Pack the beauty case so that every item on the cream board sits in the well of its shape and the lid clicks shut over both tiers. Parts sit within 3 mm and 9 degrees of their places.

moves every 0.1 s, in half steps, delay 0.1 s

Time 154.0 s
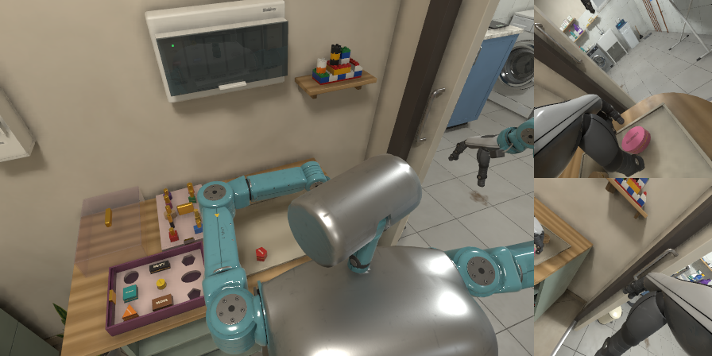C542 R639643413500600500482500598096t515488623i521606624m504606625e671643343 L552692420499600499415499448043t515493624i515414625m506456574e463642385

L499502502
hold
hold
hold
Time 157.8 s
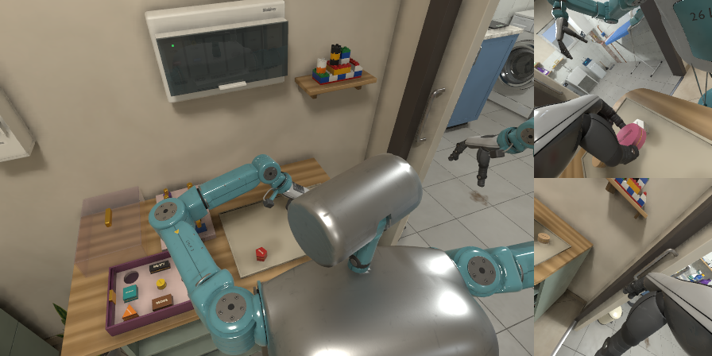C542 R639643413500600500482500598096t515488623i521606624m504606625e672642343 L518681406500600501400500497019t515477624i515432625m506455562e435644373

L414502462497540501500e453510459
L414502462497540501500e458506462
L412502461499540502500e461506461
L412502463500540500500e463506459
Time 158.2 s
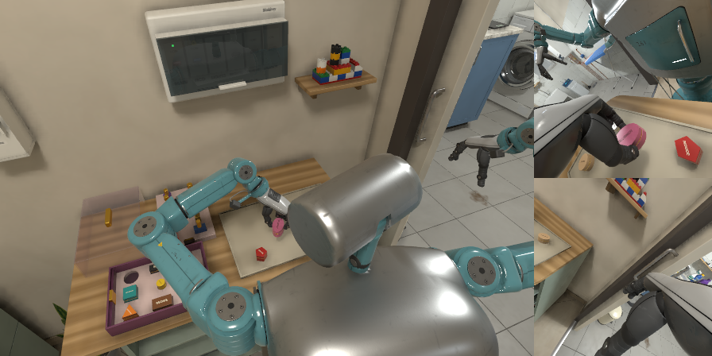C542 R639643413500600500482500598096t515488623i521606624m504606625e672642343 L500681398500600500403500525019t515477624i515432625m506455562e425646364

L412500463500540500500e466504458
L412502461497538501500e470502460
L412502461497538503500
L412502461499540502500
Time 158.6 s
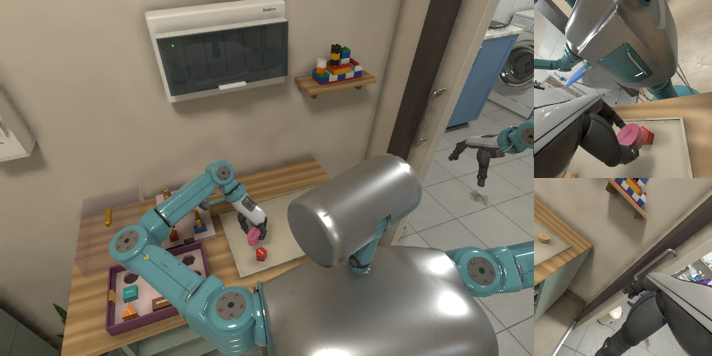C542 R639643413500600500482500598096t515488623i521606624m504606625e671642343 L480681388501600501416500554019t515477624i515432625m506455562e415647353

L412502461499540502500
L412502461497540501500
L413502463497538501500
L413502463499538502500e480492461
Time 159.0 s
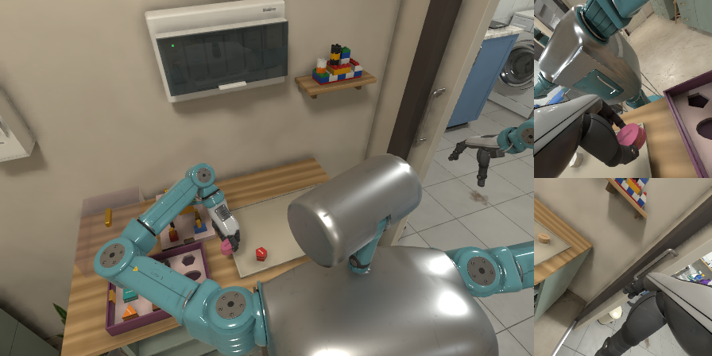C542 R639643413500600500482500598096t515488623i521606624m504606625e671642343 L463682381501600500432500573019t515477624i515432625m506455562e412648346

L412504461499540502500e481490459
L412508461499540502500e481474454
L414520462499538502500e483458451
L420532464499536502500e484460451
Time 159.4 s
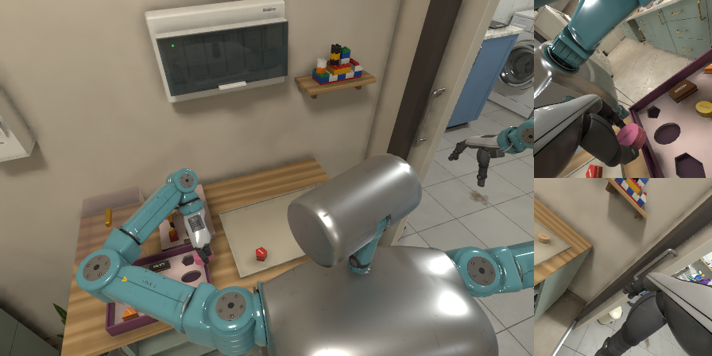C542 R639643413500600500482500598096t515488623i521606624m504606625e672642343 L445683373501600501455500589019t515477624i515432625m506455562e407645337

L445546475499524502500e492480470
L474552489499510502500
L493538497
L500518500
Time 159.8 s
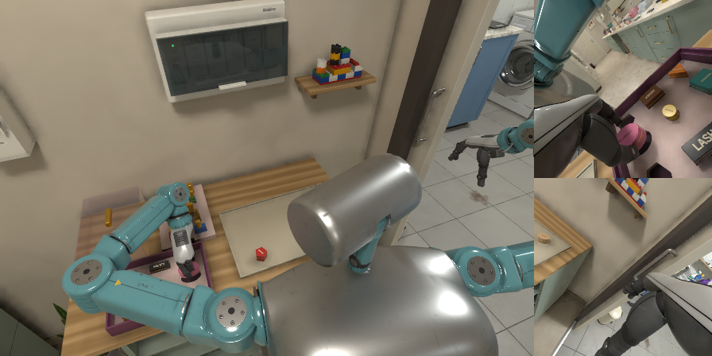C542 R639643413500600500482500598096t515488623i521606624m504606625e671642343 L436692369501600500468500595019t515477624i515432625m506455562e405641330

hold
L500500500
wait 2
L501508498501502498500
L502514496501504498500
